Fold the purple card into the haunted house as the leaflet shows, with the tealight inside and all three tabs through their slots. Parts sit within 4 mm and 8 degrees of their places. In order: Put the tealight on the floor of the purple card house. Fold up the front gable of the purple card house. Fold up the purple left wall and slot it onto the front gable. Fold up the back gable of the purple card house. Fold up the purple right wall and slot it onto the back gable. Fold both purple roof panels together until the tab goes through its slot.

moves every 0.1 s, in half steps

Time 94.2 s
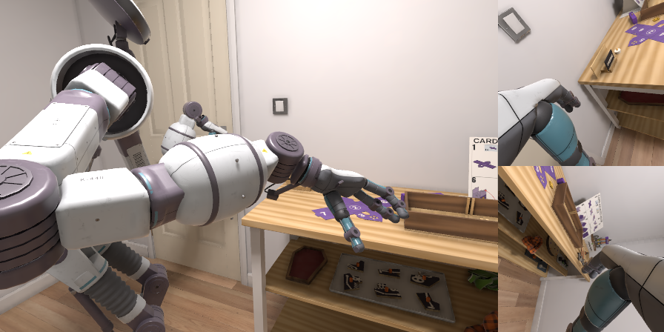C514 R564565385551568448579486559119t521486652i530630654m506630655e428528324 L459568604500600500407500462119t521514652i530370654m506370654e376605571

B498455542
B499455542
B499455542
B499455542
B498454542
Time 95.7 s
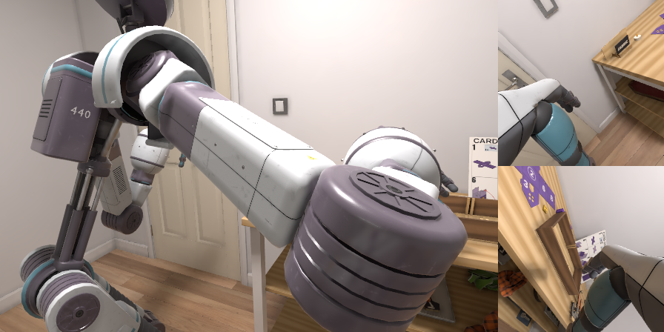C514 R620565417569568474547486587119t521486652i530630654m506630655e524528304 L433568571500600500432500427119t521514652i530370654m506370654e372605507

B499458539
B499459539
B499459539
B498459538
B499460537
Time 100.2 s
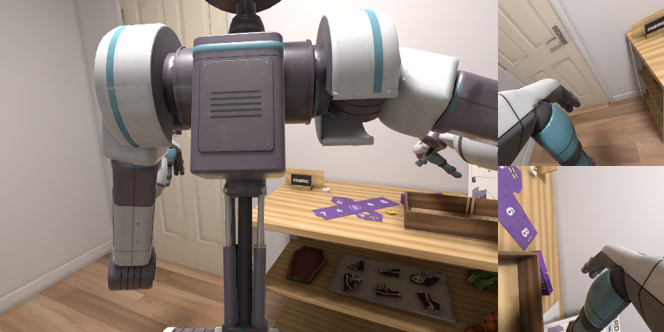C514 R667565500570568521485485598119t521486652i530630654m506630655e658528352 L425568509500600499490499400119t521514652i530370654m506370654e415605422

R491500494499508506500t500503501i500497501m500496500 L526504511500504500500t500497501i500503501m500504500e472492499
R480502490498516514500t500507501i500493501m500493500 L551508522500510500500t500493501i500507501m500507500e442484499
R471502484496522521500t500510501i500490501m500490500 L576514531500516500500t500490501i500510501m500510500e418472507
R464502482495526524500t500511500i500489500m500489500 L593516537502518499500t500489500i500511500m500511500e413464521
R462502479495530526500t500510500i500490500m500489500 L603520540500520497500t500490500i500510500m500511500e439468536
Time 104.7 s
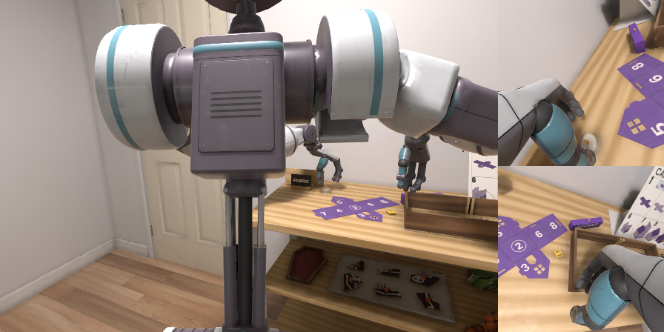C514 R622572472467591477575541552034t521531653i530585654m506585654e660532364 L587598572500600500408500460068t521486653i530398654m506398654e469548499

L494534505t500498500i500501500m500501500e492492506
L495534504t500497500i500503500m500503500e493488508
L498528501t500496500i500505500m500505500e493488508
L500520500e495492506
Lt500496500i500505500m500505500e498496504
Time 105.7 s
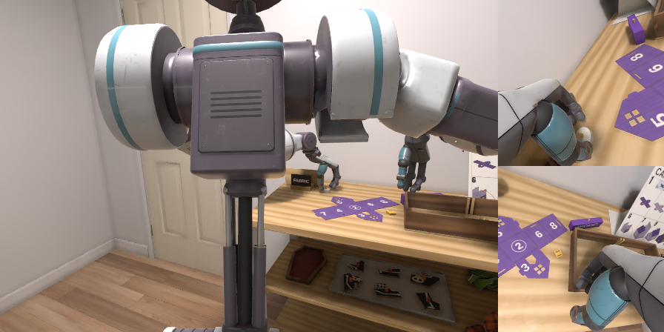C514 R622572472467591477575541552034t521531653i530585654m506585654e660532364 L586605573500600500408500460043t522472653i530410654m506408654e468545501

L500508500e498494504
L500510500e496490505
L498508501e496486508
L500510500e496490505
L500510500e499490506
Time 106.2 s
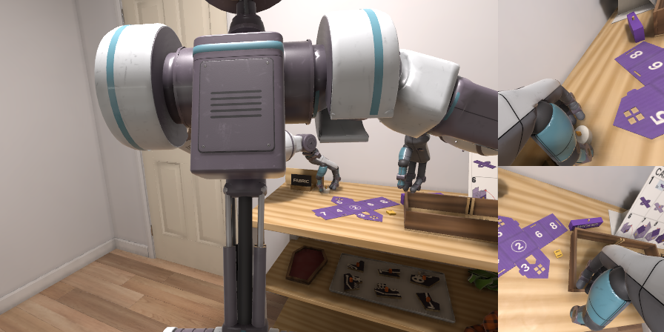C514 R622572472467591477575541552034t521531653i530585654m506585654e660532364 L586608573500600500409500460049t522477653i530408654m506407654e467543502

L502510499e499490506
L500508500e499488506
L500512500e499490506
L500500500e499504498
hold
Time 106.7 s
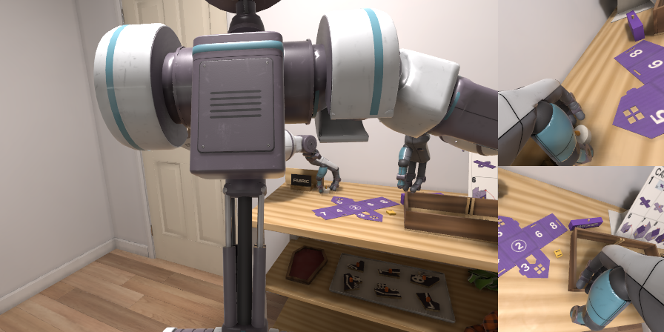C514 R622572472467591477575541552034t521531653i530585654m506585654e660532364 L586608573499600500408500460049t521477653i530407654m506407654e467541503

hold
hold
hold
Lt499500500
hold
L500500500
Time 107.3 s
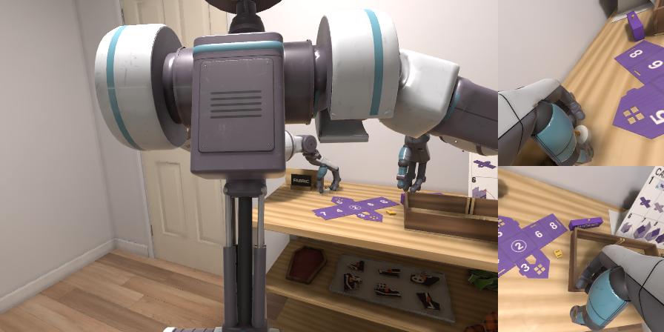C514 R622572472467591477575541552034t521531653i530585654m506585654e660532364 L586608573500600500408500460050t521477653i530407654m506407654e467542503

Lt500498500i500502500m500502500e496490505
Lt500495500i500505500m500505500
hold
Lt500496500i500504500m500505500
Lt500496500i500504500m500505500
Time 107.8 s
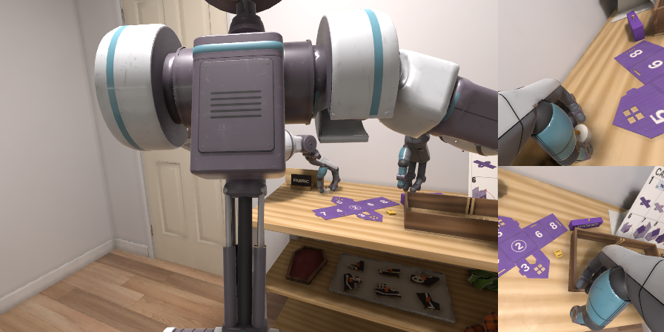C514 R622572472467591477575541552034t521531653i530585654m506585654e660532364 L586608573500600500409500460040t521473653i530413654m506413654e467541504

Lt500496500i500504500m500505500
Lt500496500i500504500m500505500
L500500500t500495500i500504500m500505500
Lt500495500i500504500m500505500
Lt500500499i500504500m499500500
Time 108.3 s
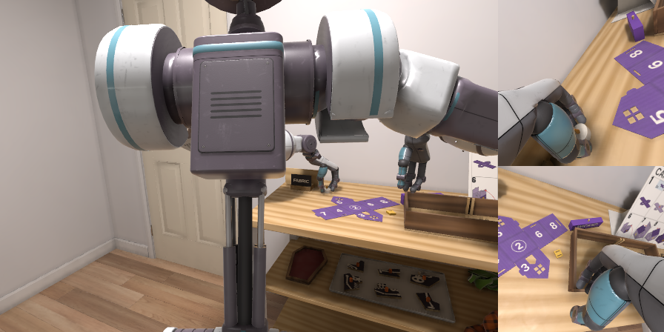C514 R622572472467591477575541552034t521531653i530585654m506585654e660532364 L586608573500600500408500460031t522469654i530418655m506418655e467541504

L500500500t500498499i501500500m500501499
Lt500494499i500501500m500502499
Lt500491499i500503499m500503499
hold
Li500504499m500504499
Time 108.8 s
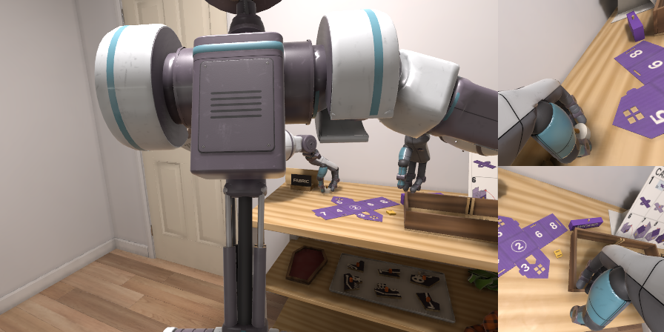C514 R622572472467591477575541552034t521531653i530585654m506585654e660532364 L586608573500600500409500460029t522468653i530419655m505418655e467541504

hold
hold
L500488500
L502476499
L502466493500498500500
L506466481500492500500
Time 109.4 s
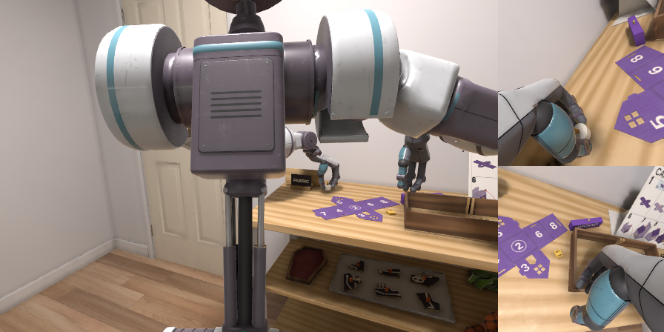C514 R622572472467591477575541552034t521531653i530585654m506585654e660532364 L586604573500600500409500459029t522468653i530419655m505418655e466539505

L512470463500482500500
L519478446499474498500
L526486428499468498500t500492499i500505499m501504499e486508498
L530492417500464500500t500491498m501505499e496512495
L532496413498462501500t500490498
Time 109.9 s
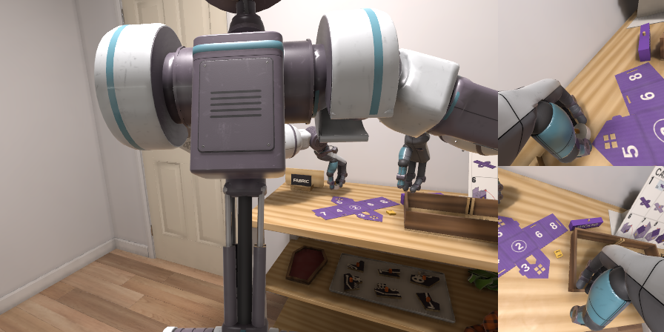C514 R622572472467591477575541552034t521531653i530585654m506585654e660532364 L592599556500600500422501437029t522468653i530419655m506418655e461540505

L531502414498460501500
L532498416500460500500m500505498
L532498416500462500500e534506489
L530504417498464501500e538490497
L528508424498464501500e544494492
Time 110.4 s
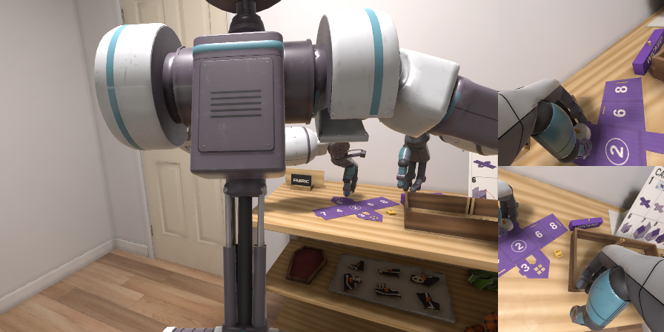C514 R622572472467591477575541552034t521531653i530585654m506585654e660531364 L599599536501600500447500415028t522468653i530419655m506418655e468544502

L526520431498468501500e546516481
L522522443498474501500
L514522459500482503500
L510516473501488502500
hold
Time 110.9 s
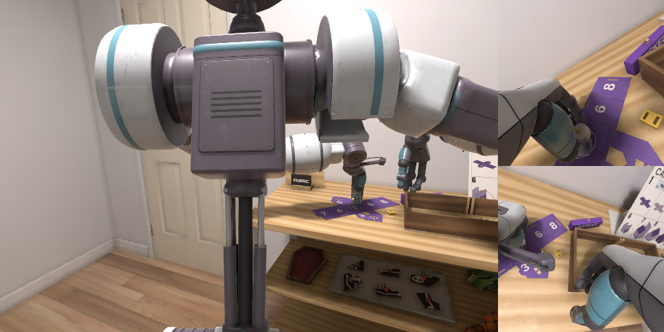C514 R622572472467591477575541552034t521531653i530585654m506585654e660532364 L603604524500600500463500407028t522468653i530419655m506418655e476549497

hold
L500500500
hold
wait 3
L497504500
L496508498
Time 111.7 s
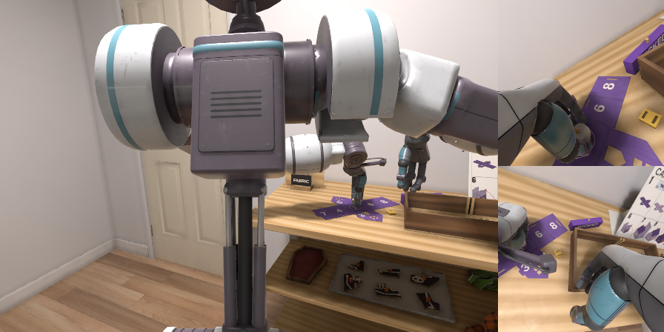C514 R622572472467591477575541552034t521531653i530585654m506585654e660532364 L603604524500600500463500407028t522468653i530419655m506418655e477549497

L493512498
L495512496
L494512499
L497508500
L497506500
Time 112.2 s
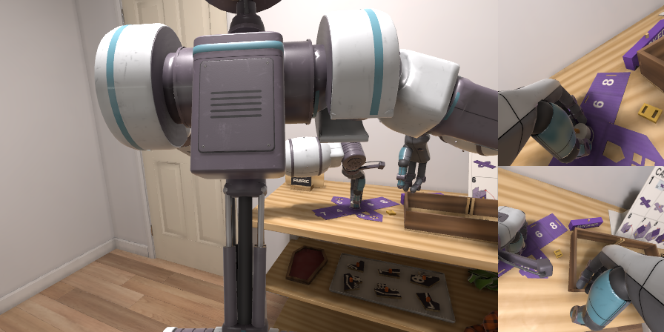C514 R622572472467591477575541552034t521531653i530585654m506585654e660532364 L602607524500600500463500407028t522468653i530419655m506418655e475551496

L500504500
L500506500
L500504500
L500506500
L500504500
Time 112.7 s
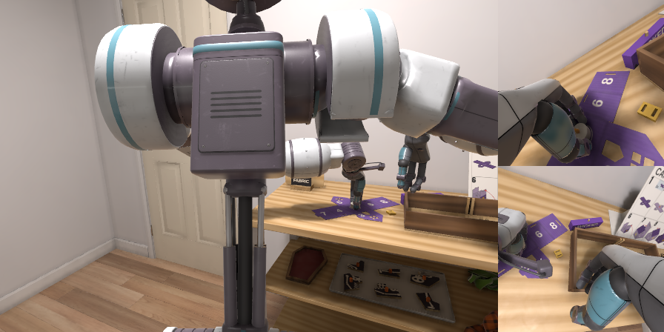C514 R622572472467591477575541552034t521531653i530585654m506585654e660532364 L602608523500600500463500407028t522468653i530419655m506418655e475551496

L500506500
L500500500
hold
hold
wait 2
Lt501491498i499505498
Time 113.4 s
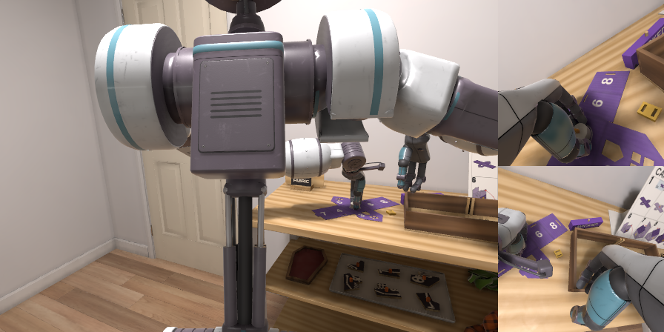C514 R622572472467591477575541552034t521531653i530585654m506585654e660532364 L602608523500600500463500407028t522468653i530419655m506418655e476551496

Lt500495499i499503499m500502499
Lt499500500i501500500m500501500
Lt500501500i501499500m500499500
Lm500499500
Lt500501500i500499500m500499500
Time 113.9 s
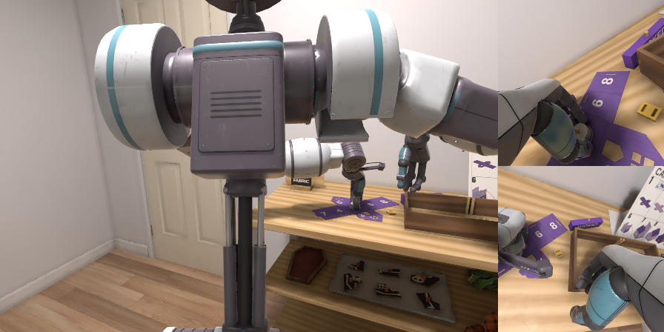C514 R622572472467591477575541552034t521531653i530585654m506585654e660532364 L602608523500600500463500407032t522469654i531418654m506417655e476551496

Li500498500m500498500
Lt500505500i500495500m500494500
Lt500509499i499491500m500491499
Lt500511499i499491500m500492499
Lt500505500m500495500
Lt500501500
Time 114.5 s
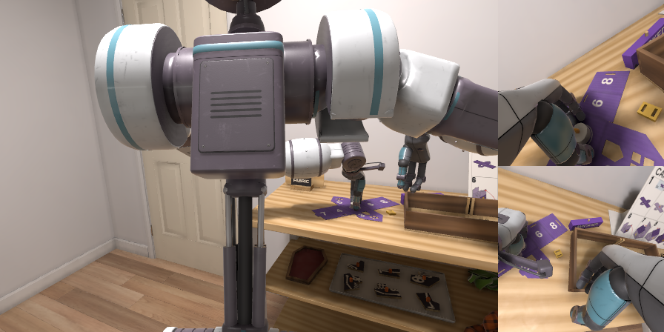C514 R622572472467591477575541552034t521531653i530585654m506585654e660532364 L602608523500600500463500407050t521479653i530409654m506408654e476551496

Lt500498500
L500494500t500498500
L500482500
L500468500
L500458500
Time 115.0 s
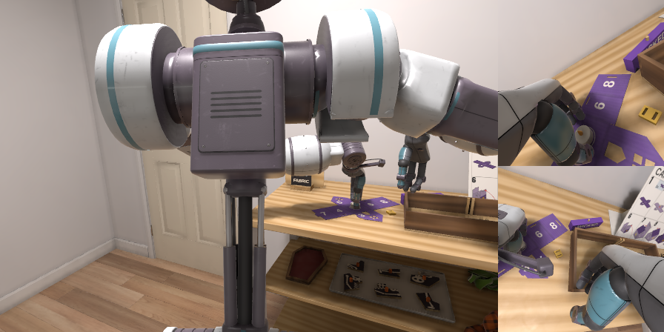C514 R622572472467591477575541552034t521531653i530585654m506585654e660532364 L602604523500600500463500407050t522477653i530407654m505407655e475550496

R491508502 L496458501500504500500t500497500i500503500m500503500e493472518
R479524506 L488466507500508500500i500502500m500501500e482464526
R464540512 L474480512498516501500t500499500i500501500m500501500e463468528
R452554516 L462492516498526501500m500501500
R445560516 L454500522501532502500t500497500i500502500m500502500
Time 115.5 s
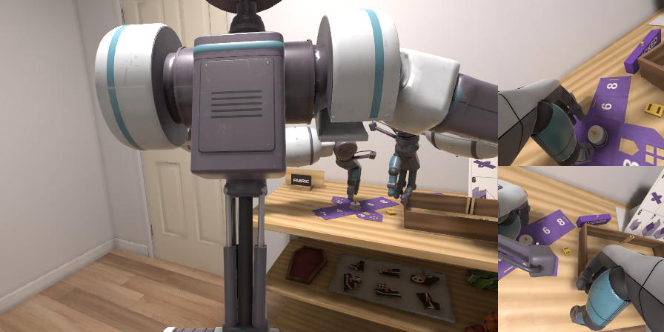C514 R615581475467591476575541552034t521531653i530585654m506585654e662529368 L596597526499600500451500413046t522475653i530409654m506409655e469544502

R444562515501502502500 L450506523501534502500t500499500i500501500
R446558515 L457512520500530500500t500498500
R454552515 L468518514498522501500t499500500
R464542512 L482524509498512501500
R476528508 L492522503
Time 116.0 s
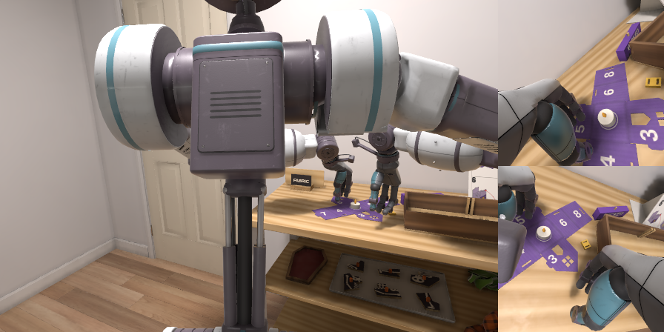C514 R603594478466591477575541552034t521531653i530585654m506585654e662532377 L588602530498600501435500424043t521474653i530410654m506410655e456543504

R488514504 L500516500500502500500e497502500
R494504502 L502506499e500496500
Le498496501
R500500500
hold
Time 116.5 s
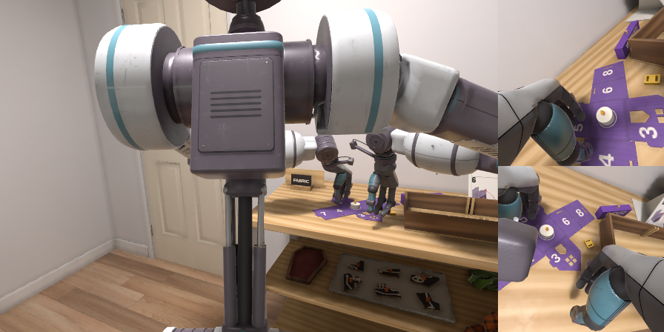C514 R602595479466591477575541552034t521531653i530585654m506585654e661535378 L588603530498600501435500424043t521474653i530410654m506410655e455543504

hold
hold
L500508500
L500514500
L500522500500498500500
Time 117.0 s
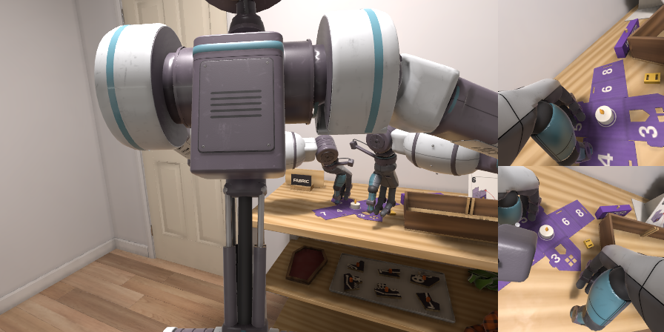C514 R602595479466591477575541552034t521531653i530585654m506585654e661535378 L588605530498600501435500424043t521474653i530410654m506410655e456544504

L500522500
L500518500
L500512500
hold
hold
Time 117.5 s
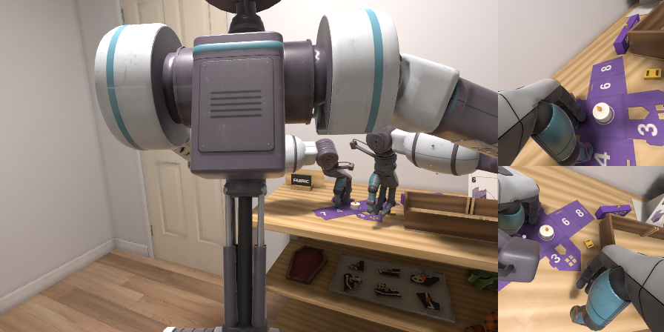C514 R602595479466591477575541552034t521531653i530585654m506585654e661535378 L588608530498600501435500424043t521474653i530410654m506410655e456546503

hold
L500502500t501500500
L500504500
L500508500t501501500
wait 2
L494510499
L490510497500502500500
L484510495
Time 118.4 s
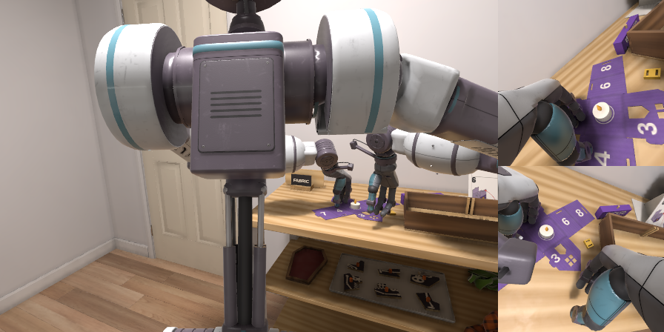C514 R602595479466591477575541552034t521531653i530585654m506585654e661535378 L588608530499600501435500424043t522473653i530409654m506410655e455546503

L477510492500504500500t500502501
L472510493500504500500
L470510493501504502500t499504501
L471510492501504502500
L471512492500506500500t497506501
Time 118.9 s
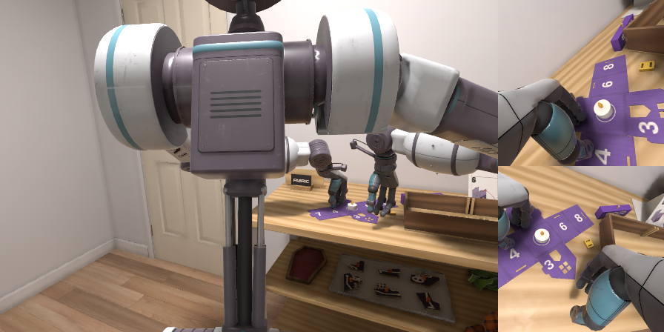C514 R602595479466591477575541552034t521531653i530585654m506585654e661535378 L582608528499600501433500426040t524470653i530410654m506410655e449547503

L472512493500506500500t497507501
L472510493t496508501
L476512495501502502500t496509501
L482512496501502502500t496508501
hold
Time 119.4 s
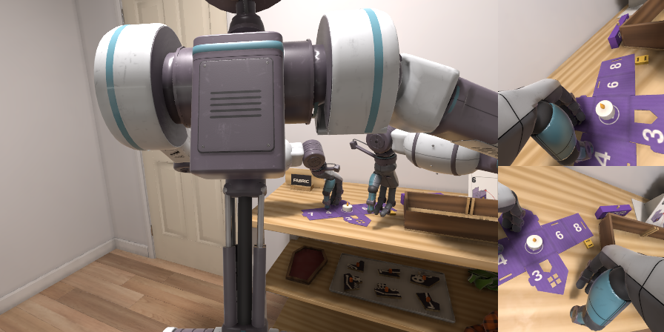C514 R602595479466591477575541552034t521531653i530585654m506585654e661535378 L577608526499600501431500428042t523473653i530410654m506410655e443547503

L493512498500502500500t496507500
Lt496507500
Lt496508500
hold
R498506501500502500500
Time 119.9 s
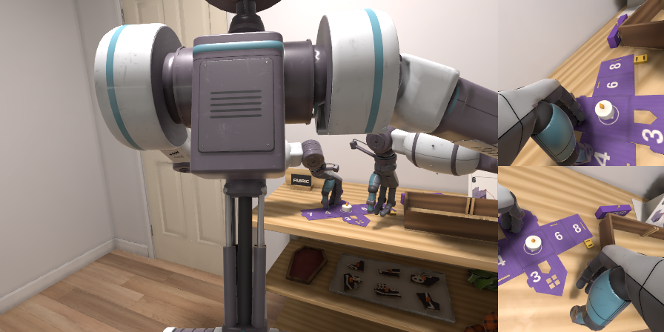C514 R602595479466591477575541552034t521531653i530585654m506585654e661535378 L576608526499600501430500429046t520476653i530410654m506410655e443547503

R496514501500506500500 Lt498504500
R493524500500508500500 Lt500502500
R491530502500510500500 Lt501496500i500502500m500501500
R491534502500510500500 Lt502491499i500505499m500503499
R491534502500512500500 Lt502489499i500507499
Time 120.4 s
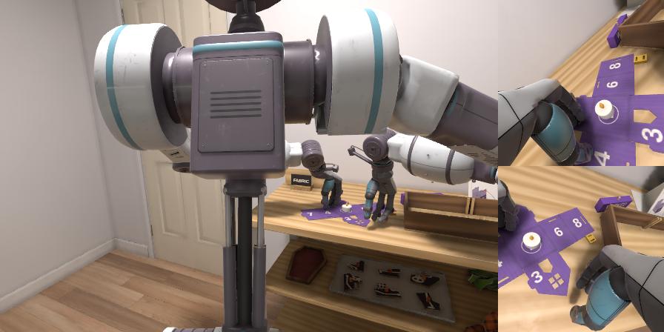C514 R600601479464591480579541546034t521531653i530585654m506585654e658541378 L576608526499600501430500429042t520474653i530412654m506412654e442547503

R492530503500510497500
R494526502499508498500 L500510503t501493499i500502500
R498520504 Lt501503501i500495501m500497501
R500516503 Lt500505501i500494501
R500512500 Lt500506501i500493501
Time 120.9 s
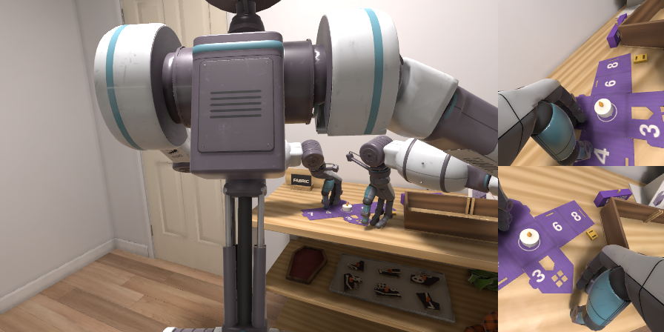C514 R599606479464592481581540542033t521531653i529583654m506585654e656546379 L576608526499600501430499429039t521471653i530414654m506411654e442547503

R499512498500500500500 Li500494501
R499512498i501504501 Lt501506501i500495501
Ri501505502
Rm500502501 Lt501506501i500496501
Ri501507502
Rm500503501 Lt500506501
Ri500508502
Ri500509502 L498514501i500497500
Ri500510502m500503501 L498516501
Rm500503502 L498518501
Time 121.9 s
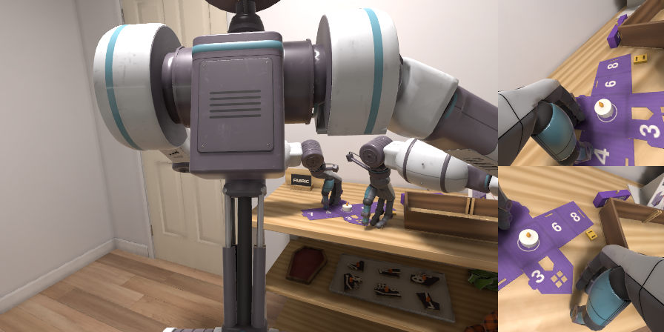C514 R599606479465592483582539542032t521531653i530582654m506585654e656546378 L576608526499600501430500429044t521474654i530408655m506410655e442547503

Ri500511502 Li500499500
Lt500505500
Ri501512502m500503501
L500518503498500501500i499500500
Ri501513502 Li500500501
Rm499503501 Li500500501
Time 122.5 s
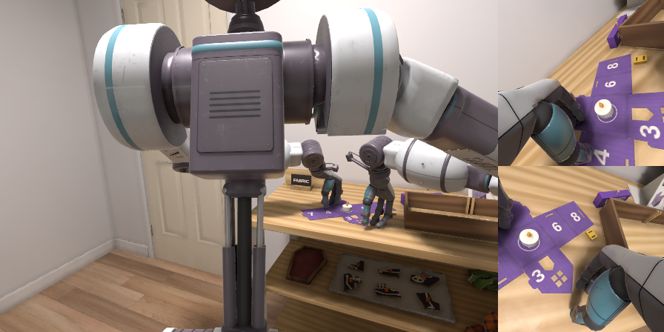C514 R599606479465592482582539542033t521531653i530583654m506585654e656546378 L576608526499600500430499429046t521476653i529409654m506410655e443547503

Ri500513502
Ri500514502
Lt501501500
Li500500499
Ri501514502
Ri501515502m500502501 Lt500500501
R501510504497498502500 L498518501i500501500
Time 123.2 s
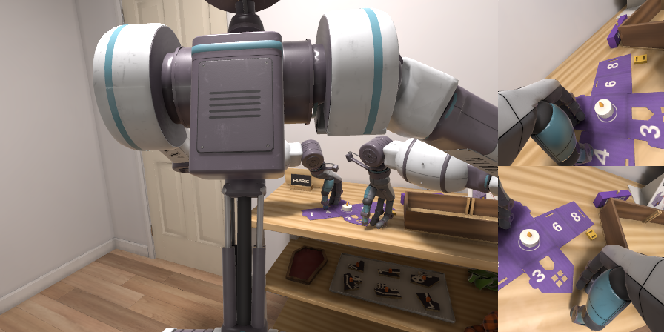C514 R599605479465592482582539542034t521531653i530584654m505586655e656546378 L576608526499600500430499429046t521476653i530409654m506410655e443547503

R501506512497496502500 Lt500499501
R499502516498496501500i501515502
R496504515i501514502 Li500502501
R496506511m501499499 Lt500499500
R496508508i501510502m501498499
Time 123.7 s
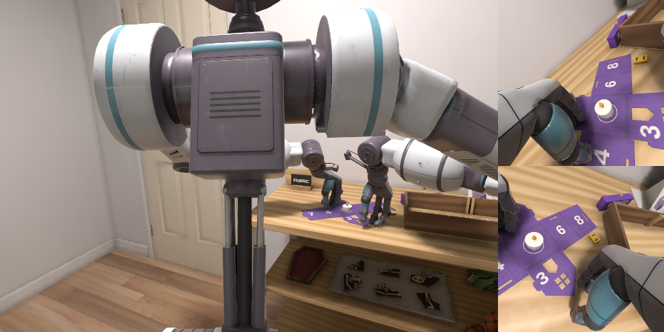C514 R598605482465592481581539544037t521531653i530589655m506587655e655548381 L576608526499600500430499429046t521476654i530410655m506410655e443547503

R495508506 Lt500498499i501502500
R495510506i501508501m500499500
R496510505i501506501 L498520501t500497499
R496506505
R497500502i501504501
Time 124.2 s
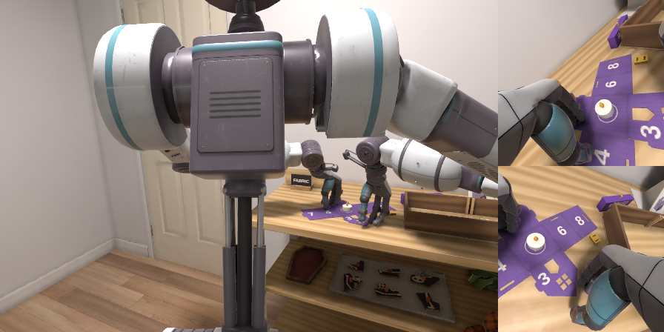C514 R597604482466592481581539543037t521531653i529590656m506586655e655549382 L576608526500600500430500429046t521476653i530410655m506410655e442547503

R496494505 Lt500496500
R498486507i501501500 Li500502500
R499474508500498503500i501498499 Lt500495500
R498466514i502496499
R497460520i502495499
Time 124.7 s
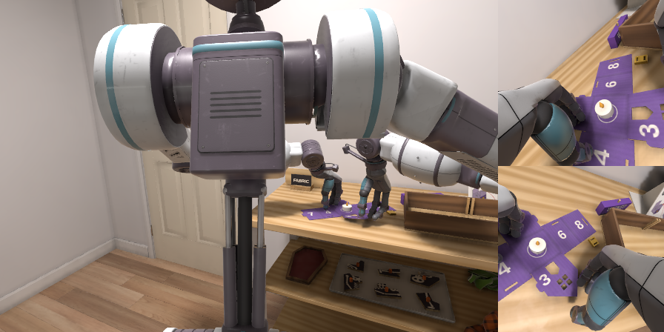C514 R597599483465592481581540543037t521531653i530592656m506586655e655548384 L576608526499600500430500429045t521475653i530410655m506410655e442547503

R494458525i501495499
R492454533i501495499e501496542 Lt501495499i500502499
R491458542i501495499e510480553 Lt502495499
R493460550i501496499e514464562
R491468554e512464563 Lt503496500
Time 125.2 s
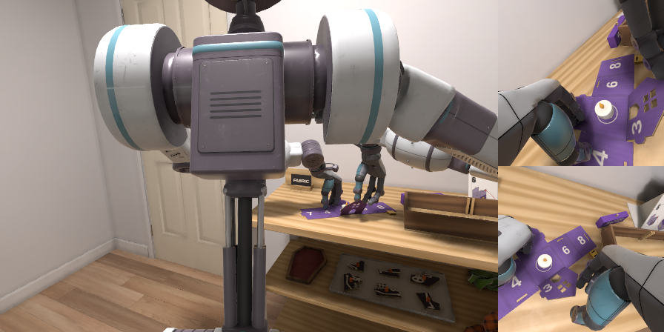C514 R595588492465592481581540543034t521531653i530585654m506586655e656545395 L576608526499600500430499429043t520473653i530410654m506410654e442547503

R490474557e504476562
R506480538506498498500e510470527 Lt503497500
R531484504514496492500e528442474 Lt504497500i500503500
R554492475523494488500 Li500503501
R559502466529490486500i499501500
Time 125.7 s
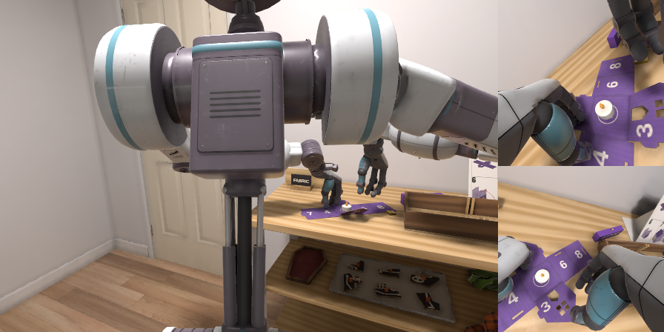C514 R602584496471595490581530550034t521531653i531584654m506586655e661533396 L576608526499600500429499429041t522472653i530411654m506410655e443547503

R547514470532486486500i499501501 Lt503498500
R531526482535484486500
R520534487534482489500 L497518500t501500500i500501500
R519540488536480491500 Lt501501501
R516534488531482492500 Lt500502501
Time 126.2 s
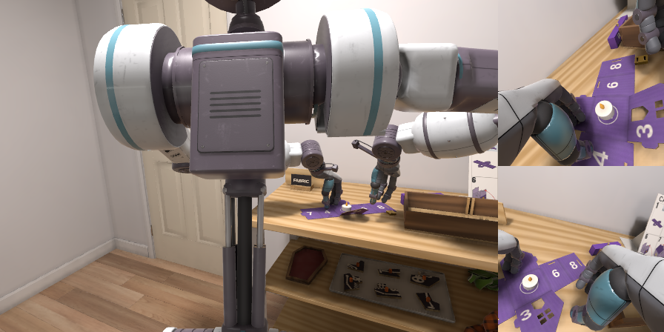C514 R609591492482597515574504567034t521531653i530585655m506586655e669501382 L576608526500600500430500429040t523471653i530411655m506410655e442547503

R512528489524488495500
R508516494513492498500 Lt499503500
Lt499504500
Li500500499
Lt499504500
Lt498504501i500499500
Lt498505501
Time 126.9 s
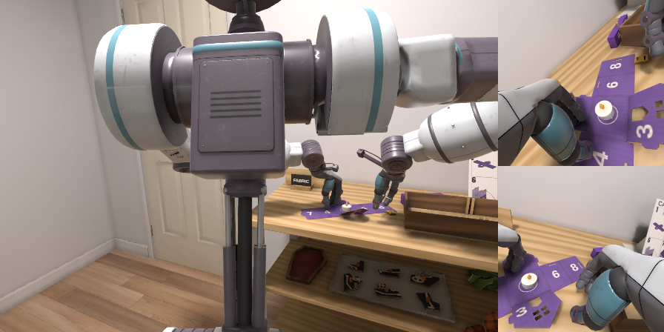C514 R611593491483596522571496570034t521531653i530585655m506586655e669490383 L577608526499600500430499429041t523471653i530411654m506410654e443547503

L496518498t498506501
R500504503
Lt497507501
hold
Lt497508501i500499501
hold
Lt497509501
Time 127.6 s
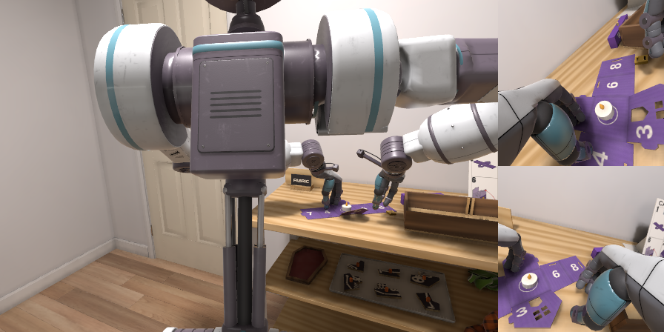C514 R611593491483596522571496570034t521531653i530585655m506586655e669491383 L577608526499600500430499429042t522473653i529411655m506410655e443547503

R500506503503500500500 Lt497508500
R492528503510502500500
R482550503518502501500 Li501498500
R472552506522498503500 L497520500
R470534513525492504500 Lt499503500
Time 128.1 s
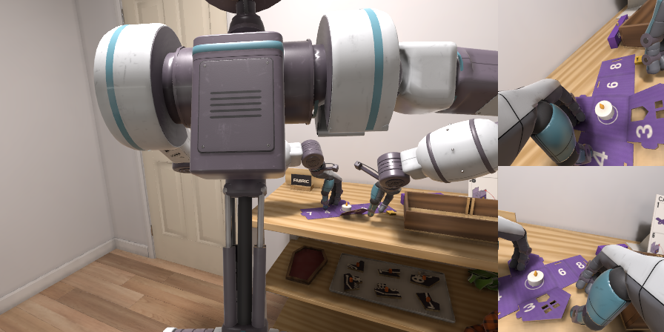C514 R607600492483593532571490570034t521531653i530585655m506586655e668503381 L576608526499600500430500429047t520477653i530411654m506410655e442547503

R474508519520484507500 L497518500t499502501
R480490523514476509500
R490476530508468511500 Lt500501501
R494476532505464514500 Lt500501500
R498478531502464513500 Lt500501500i500498501
